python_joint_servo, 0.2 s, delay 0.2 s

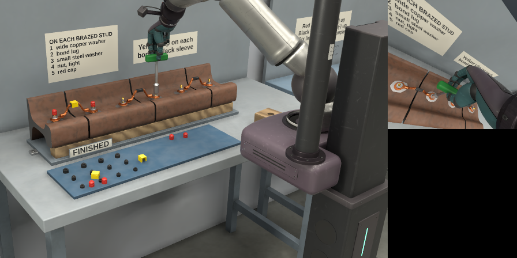R joints -41 47 -56 82 48 36 -14, 683 57 1043, -1 0 -100, 98 -18 -1, 14, tips 14 33 123, 23 61 125, 5 62 125, -10 43 56, -22 42 51. Torso joints 706. Base. Camera -712 1003 1539, 71 -57 -41, -61 -79 4
arm.servo_j([-0.712, 0.825, -0.979, 1.424, 0.846, 0.635, -0.242])
arm.gripper.move(0.014)
arm.move_thumb(0.014, 0.033, 0.123)
arm.move_index(0.023, 0.061, 0.125)
arm.move_middle(0.005, 0.062, 0.125)
arm.move_ring(-0.010, 0.043, 0.056)
arm.move_little(-0.022, 0.042, 0.051)
torso.move(0.706)
base.move(0.000, 0.000, 0.000)

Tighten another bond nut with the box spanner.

arm.servo_j([-0.854, 1.195, -1.406, 1.174, 0.691, 1.100, 0.845])
arm.gripper.move(0.000)
arm.move_thumb(0.019, 0.065, 0.109)
arm.move_index(0.021, 0.045, 0.119)
arm.move_middle(0.005, 0.046, 0.118)
arm.move_little(-0.021, 0.042, 0.051)
